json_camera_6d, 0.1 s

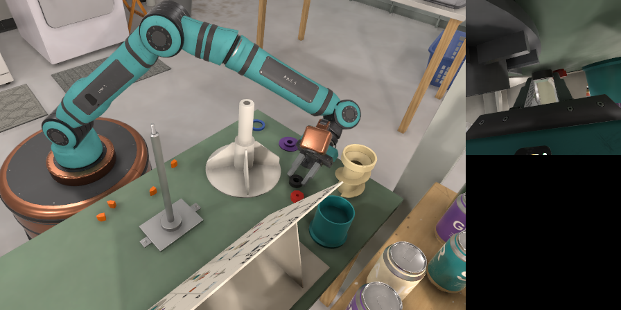R 187 63 948, -59 80 -9, 73 49 -47, 38. Base. Camera 724, 2 -72 -69
{"arm": {"position": [0.187, 0.063, 0.948], "rotation": [0.339, 0.344, 0.876, 0.734, 0.485, -0.474], "gripper": 0.038}, "base": [0.000, 0.000, 0.000]}

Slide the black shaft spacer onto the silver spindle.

{"arm": {"position": [0.182, 0.033, 0.915], "rotation": [0.322, 0.335, 0.886, 0.769, 0.453, -0.451], "gripper": 0.036}, "base": [0.000, 0.000, 0.000]}
